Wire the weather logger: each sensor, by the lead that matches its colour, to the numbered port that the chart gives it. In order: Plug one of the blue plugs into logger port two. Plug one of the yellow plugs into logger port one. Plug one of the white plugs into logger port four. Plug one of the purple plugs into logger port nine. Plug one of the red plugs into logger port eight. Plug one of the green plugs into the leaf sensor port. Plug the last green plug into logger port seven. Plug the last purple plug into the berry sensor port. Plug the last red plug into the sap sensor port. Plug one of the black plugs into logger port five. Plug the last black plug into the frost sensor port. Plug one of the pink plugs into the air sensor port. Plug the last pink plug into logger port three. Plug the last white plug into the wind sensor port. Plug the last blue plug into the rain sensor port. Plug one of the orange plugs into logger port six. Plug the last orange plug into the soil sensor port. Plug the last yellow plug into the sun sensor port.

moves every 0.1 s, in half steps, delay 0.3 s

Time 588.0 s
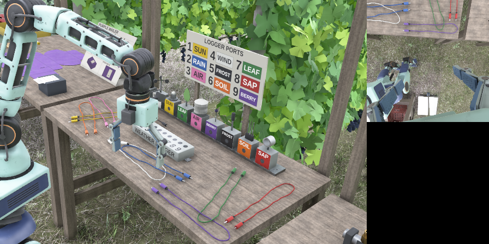C527 R478658501500600500586500450138e399570535

hold
E510501
E535504
E564508
E583510
E580509
E555506
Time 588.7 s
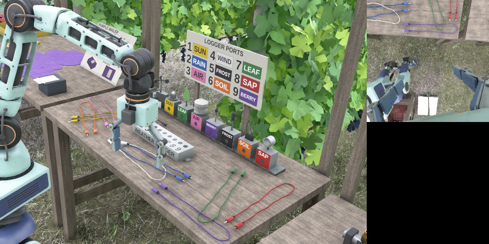C527 R478658501500600500586500450138e399570535

hold
hold
hold
hold
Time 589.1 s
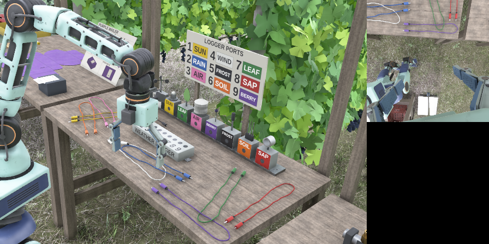C527 R478658501500600500586500450138e399570535

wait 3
B503504494
B509510482
B516518468
B522524457
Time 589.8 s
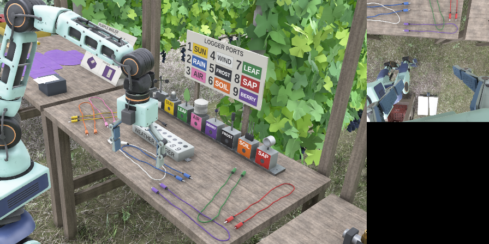C527 R478658501500600500586500450138e399570535

B526528449
B529529445
B529530445
B526528450
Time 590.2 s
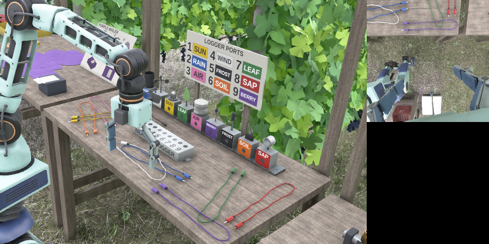C527 R473658500500600500582500442138e397570541

B522523457
B516517467
B510511480
hold
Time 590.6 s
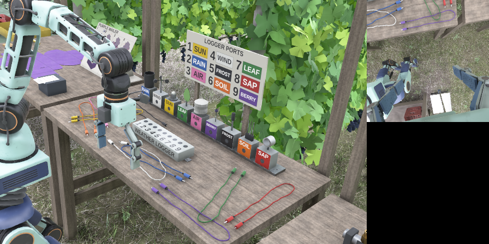C527 R463658501500600500571500430138e395570553

hold
hold
hold
hold
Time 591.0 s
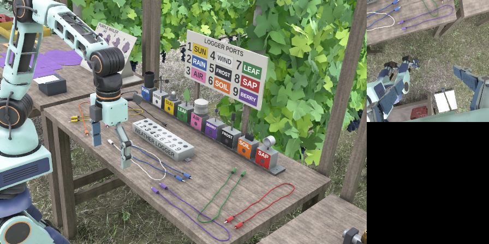C527 R459658502500600500566500425138e395570559

R503506508496496502460
R508514521490492505460
R517524541484486510460
R523534555475480513460
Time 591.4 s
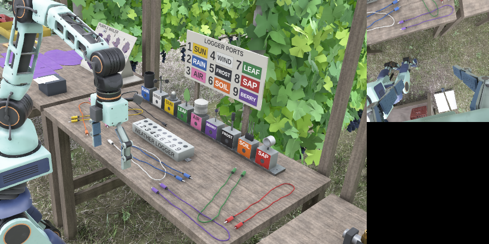C527 R459658501500600500566500425138e395570558

R530546572468470515460
R535552584463464515460
R538556593463460512460
R540558594462456509460
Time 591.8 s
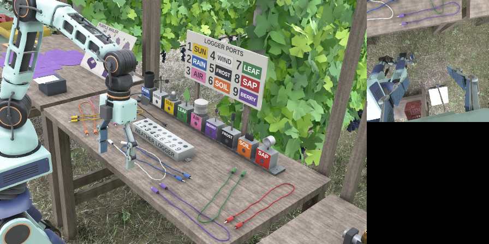C527 R462664509494599488574496433106e395570562

R538558593465454506465
R540558594469450505500
R540556594473448503500
R540556591477448501500
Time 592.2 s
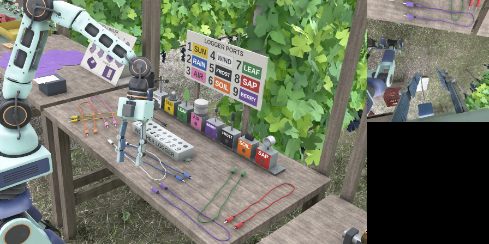C527 R470676528493590458591488460048e399572574

R541558595480444501500
R541558595483444501500
R539558595486444501500
R540558597487442502500
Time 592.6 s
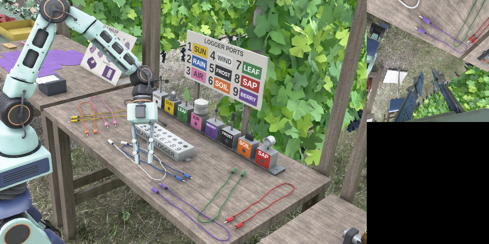C527 R479688549511579440599486501028e403577589

R540558594490442505500e500538564
R538558590493444508500
R532552573493452508500
R524544558496460507500
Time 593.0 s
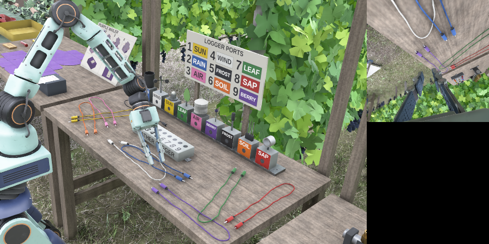C527 R488701570537572441589491544028e405585604

R518532540499472504500
R511520523500482503500
R505508510
R502502501
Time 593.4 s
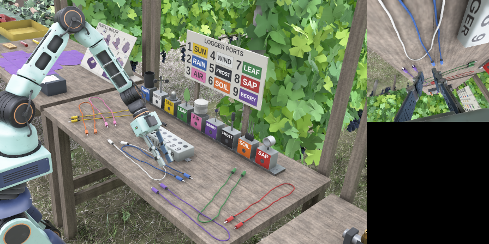C527 R495713587552571453568499573028e406593615

hold
hold
hold
hold
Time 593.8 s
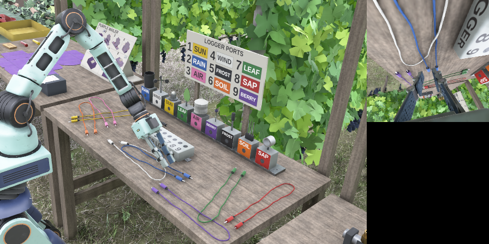C527 R496716590555572457562500579028e406595617

R507502492
R516506485
R530512475500498500500
R541518469
R536524471
R528526477
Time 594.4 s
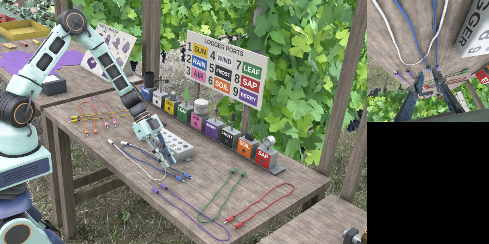C527 R498716589555572457562500578028e408596617

R515526486
R504524495
R502516501
R500508503500498500472
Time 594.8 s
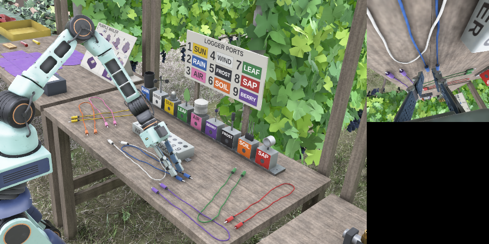C527 R505721583555572458561500579028e414601618

hold
R498500499500500500500
hold
hold
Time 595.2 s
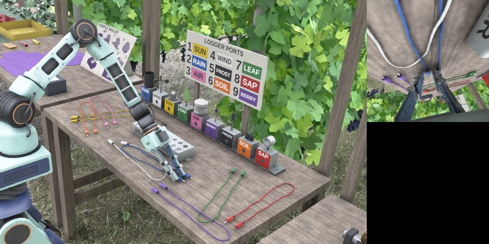C527 R506725582555572458561500579027e415605620

R500500500
hold
R502492501
R499480504503502500500
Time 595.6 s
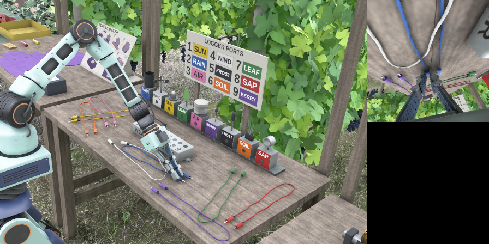C527 R506725582555572458561499579011e415605621

R495460512513508501500
R490446523524514500500
R483438541540522500500
R474436563552528501500
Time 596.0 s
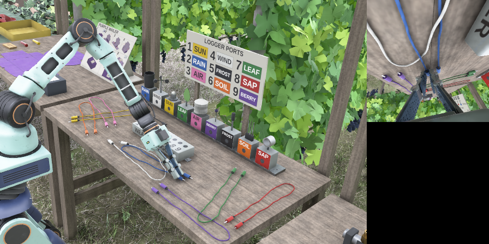C527 R506723583555572458561499579011e415603619

R465446582561534503500
R459462598567540503500
R456478610568544504500
R452488618568544504500
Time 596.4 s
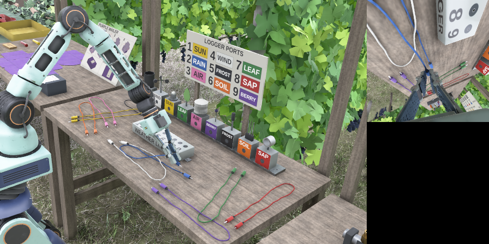C527 R502710592550582472573478565011e411586600

R451492619568546504500
R451492616566546507500
R451490619564548509500
R452492618564550509500
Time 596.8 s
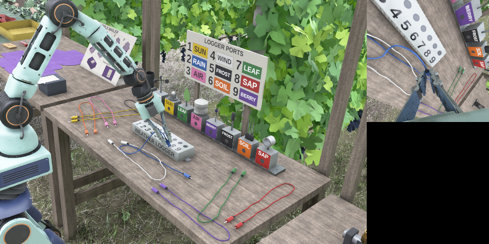C527 R493704615544590501588457522011e406578588

R450492621564550509500
R453492613560548510500
R460500600553544509500
R464508586545540510500
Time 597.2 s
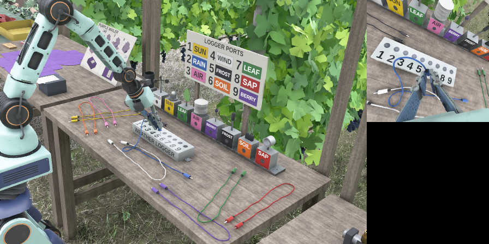C527 R482702640544585528588464469011e403577588

R474516563533530508500
R484518539520518504500
R490518520511508502500
R495516509
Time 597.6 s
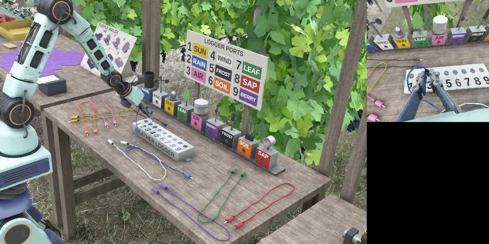C527 R472702663551574544572491431011e400578596

hold
hold
hold
hold
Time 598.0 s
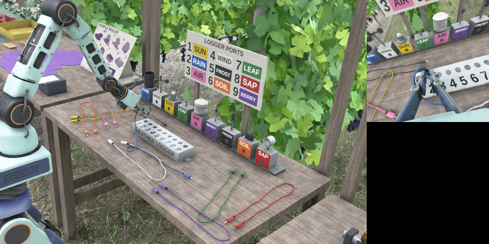C527 R470705668554570547566500425011e402582601

hold
hold
hold
R500506500
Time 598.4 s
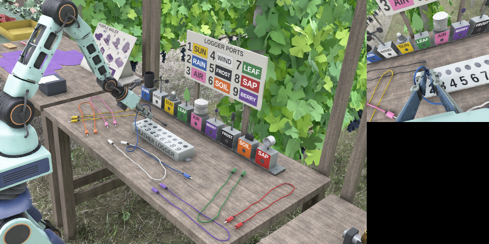C527 R470706668553570547566500425011e402582601

R502510501
R502516501
R502518501
R500518500
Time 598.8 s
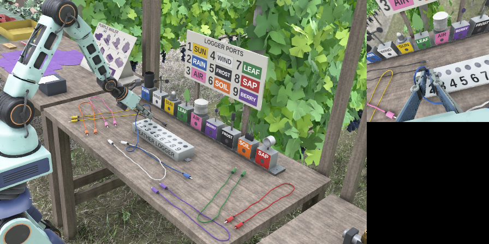C527 R470706668553570547566500425011e402582601

R498520499500500503500
R497524497497500503500
R497528497496500505500
R495530496495500506500
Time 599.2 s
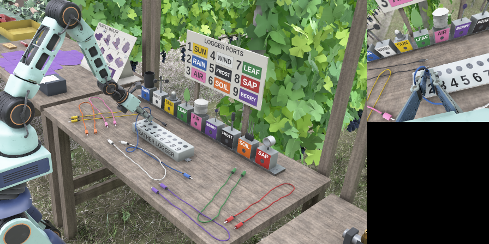C527 R470710668554570547566500425011e405584603

R492536493
R492536493495500506500
R492540493492500509500
R492540493
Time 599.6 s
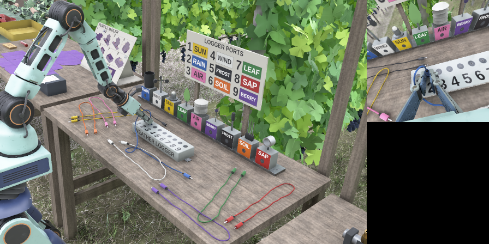C527 R470713668553571546566500425011e407586605

R492534493
R494522495495500506500
R495512496496500505500
R495510496497500503500
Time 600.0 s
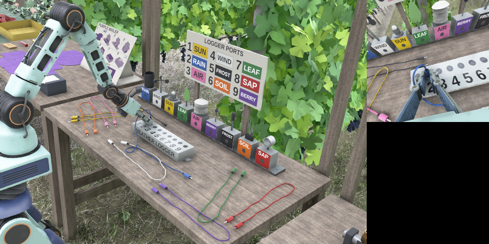C527 R470714669553571547566500425012e408587605

hold
hold
R498502499499500502500
R500496500500500500500
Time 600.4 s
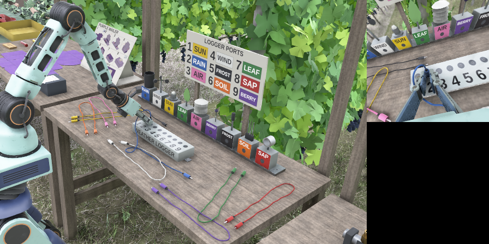C527 R470714669553571547566500425011e407587605

hold
R500496500500500500511
hold
hold
hold
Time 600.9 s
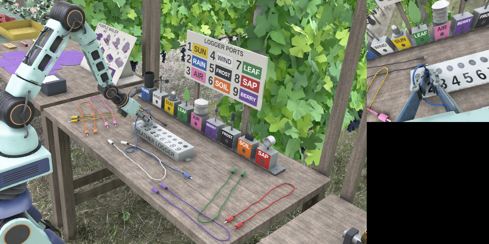C527 R470714669553571546566500425011e407586605

R500498500
R495496496
R488492489
R478484483
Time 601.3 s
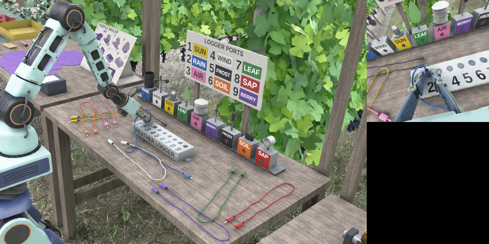C527 R470713669553571546566500425022e407586605

R470474479500500503500
R462458480499500510500
R455446484498500517500
R449434498496498529500
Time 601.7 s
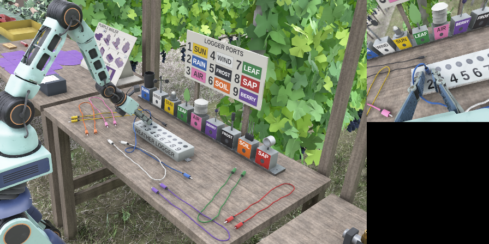C527 R468711666553571547566500425022e405584603

R444424509493498539505
R439424524489498546500
R427430540488498553500
R421450548485500553500
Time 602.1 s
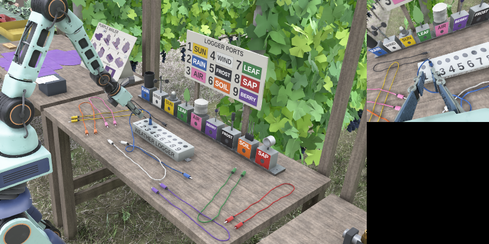C527 R458700663543578546566508425022e395575591

R413466551481502552500
R404488554476502551500
R402504557475502550500e530538575
R406522556470502549500
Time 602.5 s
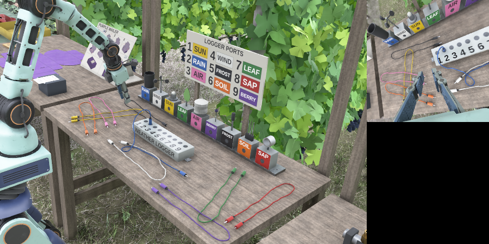C527 R443685670511592538560524424027e389572587

R413538551467502546500
R425558543464504543500
R433576537464504541500
R440590532463502536500
